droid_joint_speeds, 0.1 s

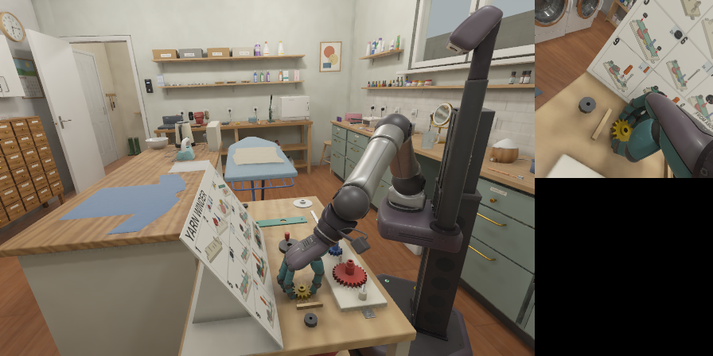R joints -72 46 7 62 -39 48 61, 285 649 15, 0 0 -100, 81 58 0, 36, tips 16 22 124, 21 73 126, 4 73 125, -12 67 122, -28 70 109. Torso joints 498. Base. Camera 132 1104 469, 43 -84 -33, -90 -44 -4

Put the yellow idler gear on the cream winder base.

[0.01, -0.16, 0.04, 0.00, 0.06, 0.14, -0.09, 0.78, -0.004, 0.014, -0.006, 0.000, 0.000, 0.000, 0.005, -0.015, 0.008, 0.000, -0.009, 0.001, 0.000, 0.000, 0.000, 0.000, 0.000, 0.000, 0.00]
